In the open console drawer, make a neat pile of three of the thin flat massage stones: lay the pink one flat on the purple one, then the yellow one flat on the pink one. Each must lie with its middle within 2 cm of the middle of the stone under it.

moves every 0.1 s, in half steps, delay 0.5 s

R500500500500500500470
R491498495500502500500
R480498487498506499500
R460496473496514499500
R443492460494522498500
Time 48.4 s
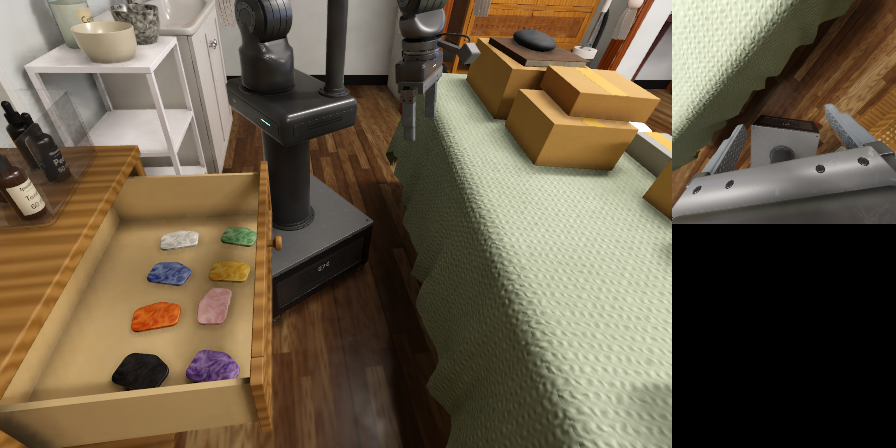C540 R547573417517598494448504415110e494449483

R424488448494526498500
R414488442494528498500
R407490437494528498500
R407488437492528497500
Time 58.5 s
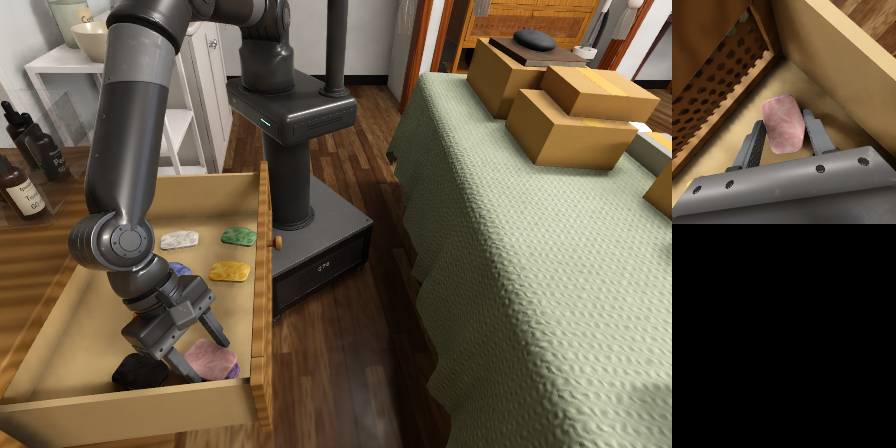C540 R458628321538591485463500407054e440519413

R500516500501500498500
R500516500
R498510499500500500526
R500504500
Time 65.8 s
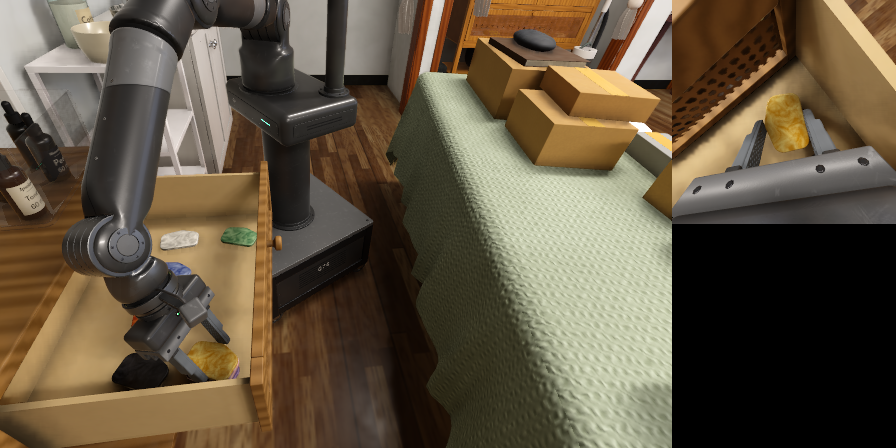C540 R459627321538592489471501404054e442519413

R500506500
hold
hold
R500498500
hold
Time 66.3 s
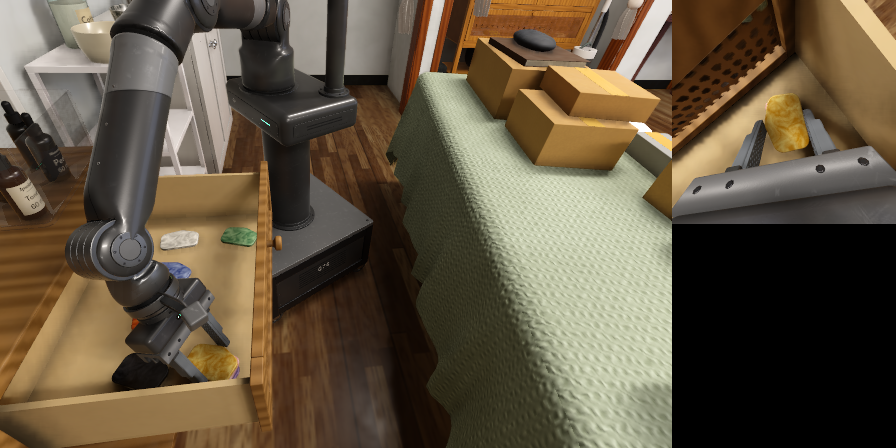C540 R459630321538592488471500404054e441521412

hold
hold
hold
hold
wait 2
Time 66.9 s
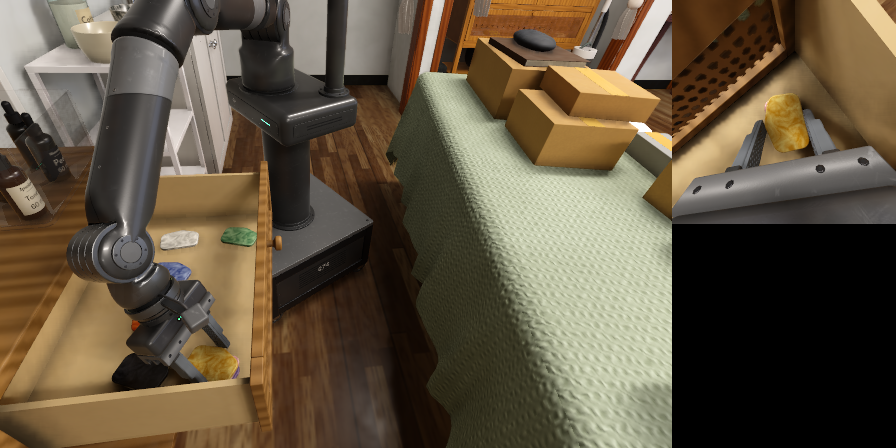C540 R459630321538592488471500404055e442521412

hold
hold
R502484501
R500464503
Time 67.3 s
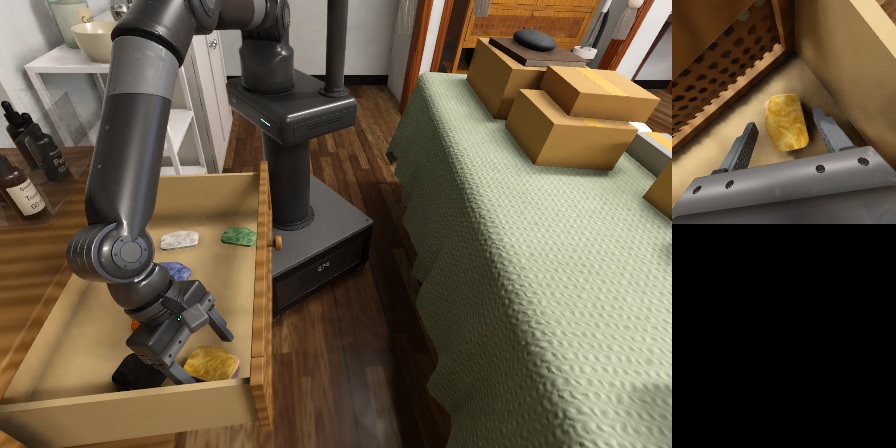C540 R459630321538592488471500404080e441521412

R499442507
R499428514
R500418526
R501416534
R500426538
R502438540
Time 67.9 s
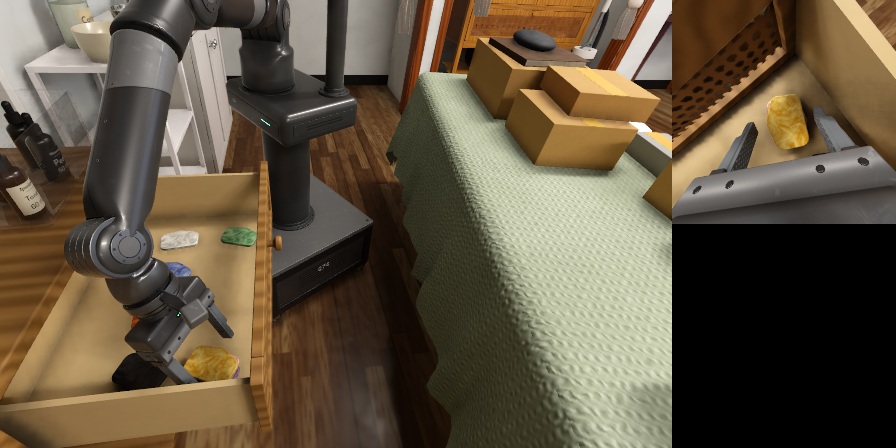C540 R459625322538592488471500404080e442515414

R501454534
R500464528e491460524
R501478521
R500486513
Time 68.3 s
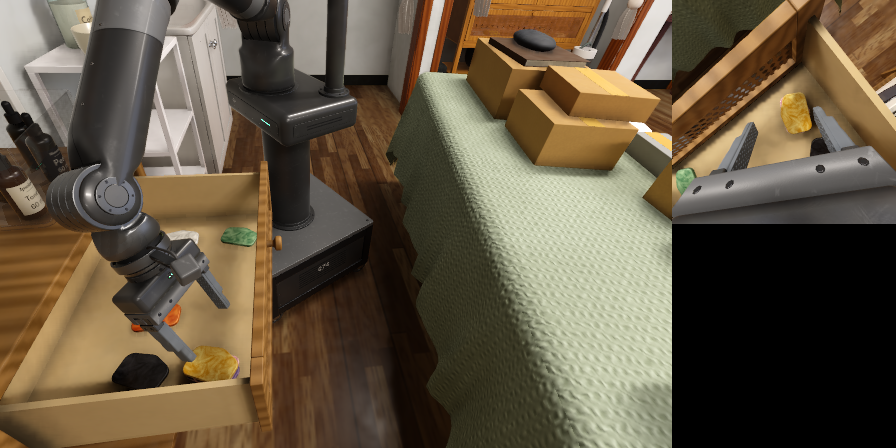C540 R459609327538592488470500404080e441499420

R501494506
hold
hold
hold
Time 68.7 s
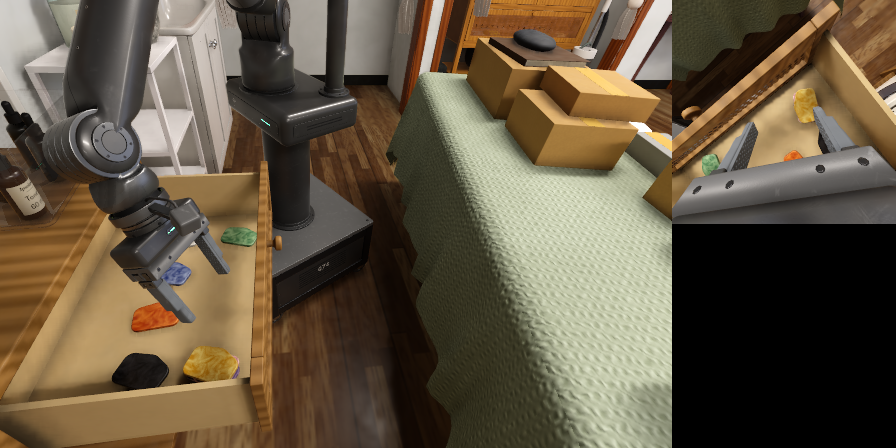C540 R459600334538592488470500404080e440489425

hold
hold
hold
hold
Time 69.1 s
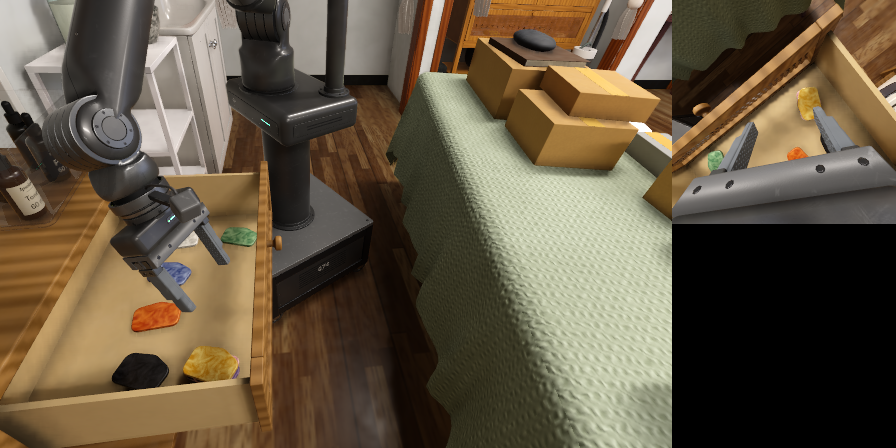C540 R459599335538592488470500404080e440488425

hold
hold
hold
hold
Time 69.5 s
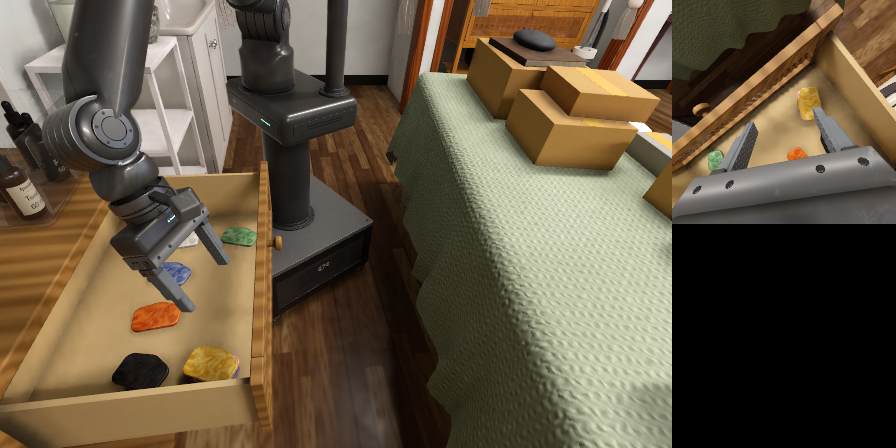C540 R459599335538592488471500404080e440488425

hold
hold
hold
hold
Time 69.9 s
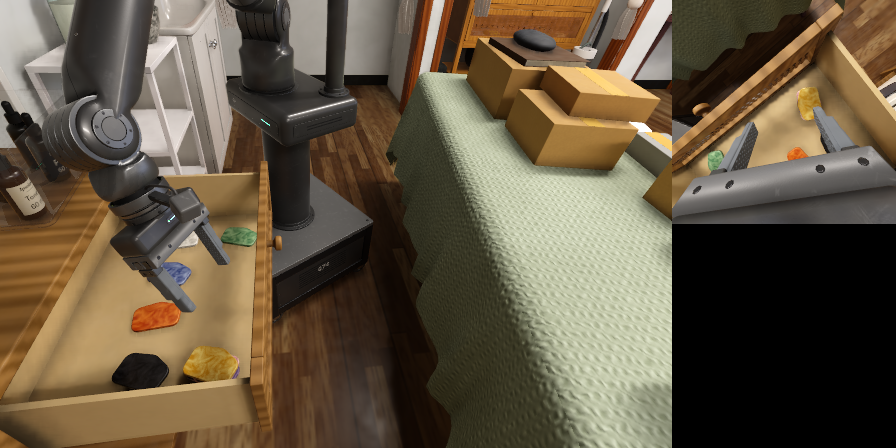C540 R459599335538592488471500404080e440488425

done
